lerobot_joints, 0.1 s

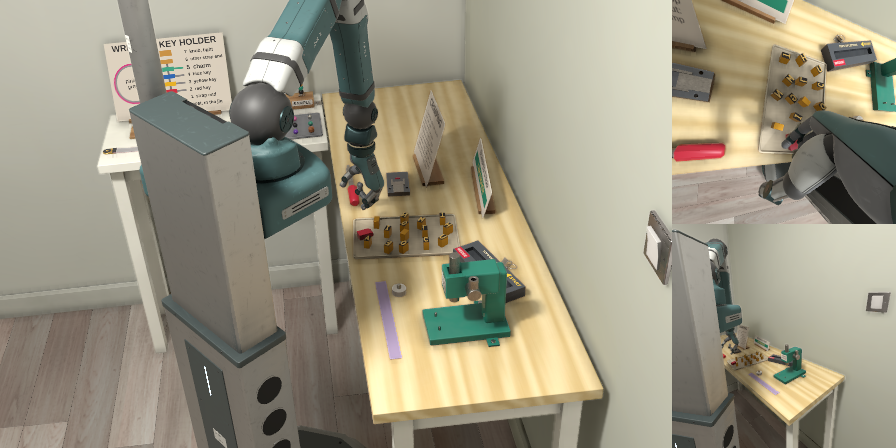R joints -21 57 115 12 99, 419 170 93, -17 57 -80, 13 -80 -59, 39, tips 15 9 125, 15 83 126, 6 43 75. Torso joints 817. Base. Camera -763 -1200 1275, 52 64 -57, 74 -67 -7
{"j1.pos": -20.9, "j2.pos": 56.8, "j3.pos": 115.2, "j4.pos": 11.8, "j5.pos": 99.0, "grip.pos": 41, "thumb_x.pos": 15.3, "thumb_y.pos": 8.9, "thumb_z.pos": 124.9, "index_x.pos": 15.3, "index_y.pos": 83.0, "index_z.pos": 125.7, "middle_x.pos": 6.0, "middle_y.pos": 43.3, "middle_z.pos": 74.8, "t1.pos": 816.9, "forward.pos": 0.0, "left.pos": 0.0, "turn_left.pos": 0.0}

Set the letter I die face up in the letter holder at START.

{"j1.pos": -17.6, "j2.pos": 57.7, "j3.pos": 113.2, "j4.pos": 13.3, "j5.pos": 76.7, "grip.pos": 46, "thumb_x.pos": 15.2, "thumb_y.pos": -0.2, "thumb_z.pos": 124.8, "index_x.pos": 15.3, "index_y.pos": 72.0, "index_z.pos": 125.7, "middle_x.pos": 5.8, "middle_y.pos": 43.6, "middle_z.pos": 75.0, "t1.pos": 816.9, "forward.pos": 0.2, "left.pos": 0.0, "turn_left.pos": 0.0}
